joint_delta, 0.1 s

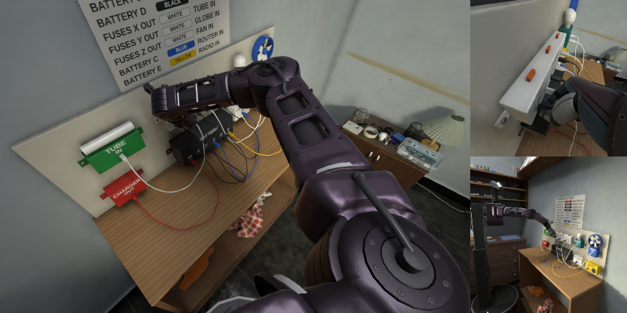R joints 89 34 -110 78 55 -71 152, 646 -221 1029, 47 24 -85, 13 -97 -20, 0, tips 13 30 104, 13 49 105, 5 38 52, -8 36 47, -18 35 43. Torso joints 783. Base. Head -37 50. Camera 112 -49 1500, 51 -38 -77, -60 -80 0

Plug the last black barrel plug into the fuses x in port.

R500511499513490513493499t507518492i504480491m500500500r500500500l501500501 B500500500
